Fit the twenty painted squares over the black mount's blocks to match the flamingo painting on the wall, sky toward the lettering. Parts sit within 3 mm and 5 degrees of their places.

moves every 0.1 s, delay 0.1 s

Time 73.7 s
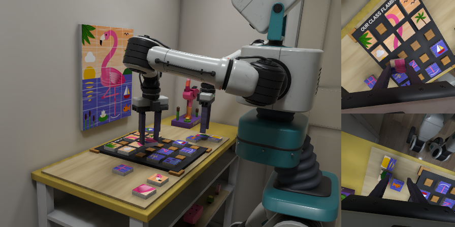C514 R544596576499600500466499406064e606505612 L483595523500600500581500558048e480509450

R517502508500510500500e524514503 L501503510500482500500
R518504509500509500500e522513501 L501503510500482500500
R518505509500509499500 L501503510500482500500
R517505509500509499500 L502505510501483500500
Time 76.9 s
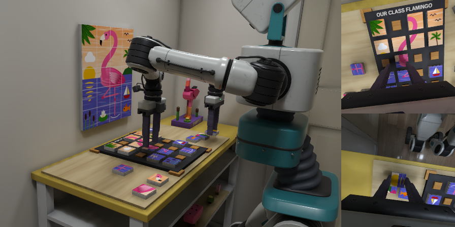C514 R550599577500600501456500410048e615513614 L484597524500600500549500587055e481509453

R470494475500482500500e455489495 L500495470499501498500
R471495475500482500500e456488492 L500496470499501498500
R470496476500483500500 L500497470499501498500
R470496476499483501500 L500498470e499493475
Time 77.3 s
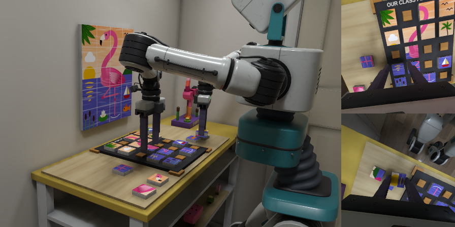C514 R535596565501600501484501401048e590507610 L484595509503600499550499586064e478507438

R471497476499482501500 L500498471498501499500e500493477
R470497476500482501500 L500498471498501498500
R470498475500482500500 L500499470499501498500
R470498475500483500500 L500500470499501498500
